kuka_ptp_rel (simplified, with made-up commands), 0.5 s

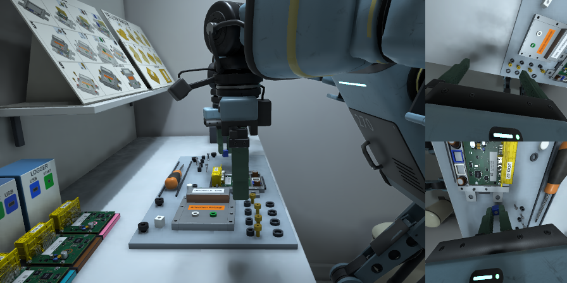R joints 137 23 -108 102 -77 77 -30, 484 -76 87, 0 -1 -100, 97 26 0, 14. L joints 140 65 -99 116 102 -95 50, 447 326 152, 0 0 -100, 0 -100 0, 110. Torso joints 365. Base. Camera 451 759 308, 8 -97 -23, -100 -7 -4

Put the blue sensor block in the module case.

R: PTP_REL {A1 1.11, A2 -10.86, A3 0.60, A4 4.51, A5 0.60, A6 -3.60, A7 26.04}
R: GRIP(0.3)
